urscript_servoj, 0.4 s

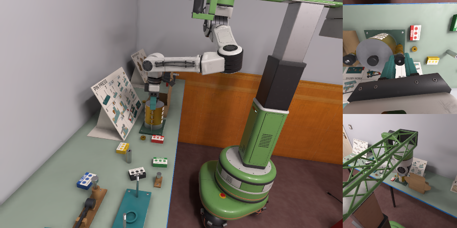R joints -102 75 106 110 -71 -80 -21, 602 263 164, 0 0 -100, -16 99 0, 27. Torso joints 537. Base. Camera 468 1191 586, 3 -90 -44, -99 -9 10
servoj([-1.7781, 1.3165, 1.8498, 1.9153, -1.2336, -1.4044, -0.3639])
rq_move(182)
set_torso([0.537])
set_base([0.000, 0.000, 0.0000])

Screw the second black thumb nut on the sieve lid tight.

servoj([-1.7444, 1.4114, 1.9193, 1.9167, -1.2950, -1.3037, 0.4396])
rq_move(255)
set_torso([0.536])
set_base([0.000, 0.000, 0.0002])
